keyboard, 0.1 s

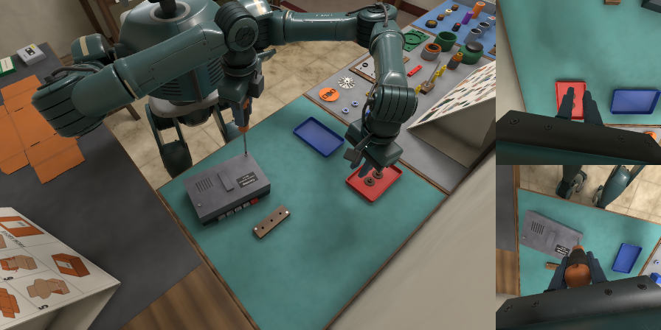R -34 459 451, -1 100 1, 42 0 91, 31. L 239 565 365, 0 100 0, -47 0 88, 18. Base. Camera 676, -4 83 56, 100 5 0

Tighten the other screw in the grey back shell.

R> f1 e7 x31
